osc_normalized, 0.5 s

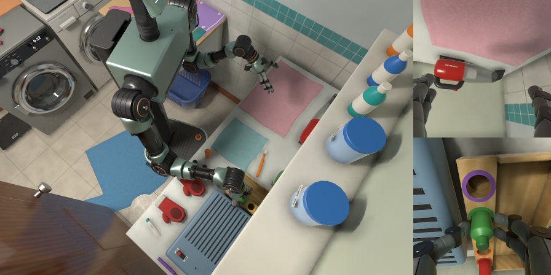R 553 -341 920, 30 -9 -95, 34 94 2, 31, tips 0 -25 145, 12 25 147, -12 23 147. L 520 240 1061, 76 0 -64, -1 100 0, 126, tips 0 75 145, 12 -74 147, -12 -74 147. Base. Camera 444 -526 2033, -12 35 -93, 94 33 0

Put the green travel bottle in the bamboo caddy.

[-0.052, -0.051, 0.340, -0.051, -0.039, -0.028, 0.33, 0.000, -0.010, 0.000, 0.000, 0.023, -0.006, 0.000, 0.029, -0.006, 0.000, 0.000, 0.000, 0.000, 0.000, 0.000, -1.00, 0.000, 0.000, 0.000, 0.000, 0.000, 0.000, 0.000, 0.000, 0.000, 0.000, 0.000, 0.000]
